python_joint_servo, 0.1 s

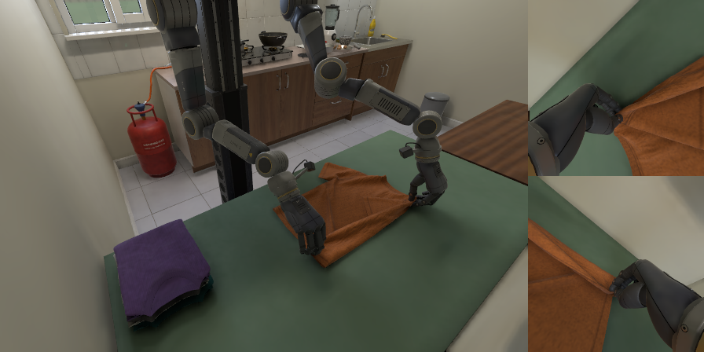R joints -6 12 -8 69 -20 -32 27, 582 -120 827, 26 0 -97, 97 -1 26, 0, tips 13 55 118, 21 56 125, 2 61 125, -12 53 122, -28 55 109. L joints -9 54 64 32 -40 -52 -26, 634 257 825, -26 0 -97, -97 1 26, 0, tips 17 -44 123, 21 -59 126, 5 -56 126, -12 -50 122, -28 -52 109. Torso joints 701. Base. Camera 838 -433 1354, -66 43 -61, 56 83 -2
right.servo_j([-0.112, 0.217, -0.140, 1.206, -0.343, -0.560, 0.479])
right.gripper.move(0.000)
right.move_thumb(0.013, 0.055, 0.118)
right.move_index(0.021, 0.056, 0.125)
right.move_middle(0.002, 0.061, 0.125)
right.move_ring(-0.012, 0.053, 0.122)
right.move_little(-0.028, 0.055, 0.109)
left.servo_j([-0.160, 0.941, 1.121, 0.561, -0.695, -0.902, -0.461])
left.gripper.move(0.000)
left.move_thumb(0.017, -0.044, 0.123)
left.move_index(0.021, -0.059, 0.126)
left.move_middle(0.005, -0.056, 0.126)
left.move_ring(-0.012, -0.050, 0.122)
left.move_little(-0.028, -0.052, 0.109)
torso.move(0.701)
base.move(0.000, 0.000, 0.000)

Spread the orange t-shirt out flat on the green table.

right.servo_j([-0.111, 0.231, -0.140, 1.189, -0.340, -0.555, 0.477])
right.move_thumb(0.021, 0.078, 0.103)
right.move_index(0.020, 0.034, 0.115)
right.move_middle(0.004, 0.049, 0.120)
right.move_little(-0.028, 0.056, 0.109)
left.servo_j([-0.153, 0.945, 1.117, 0.548, -0.701, -0.899, -0.454])
left.move_thumb(0.021, -0.080, 0.100)
left.move_index(0.019, -0.032, 0.113)
left.move_middle(0.004, -0.044, 0.120)
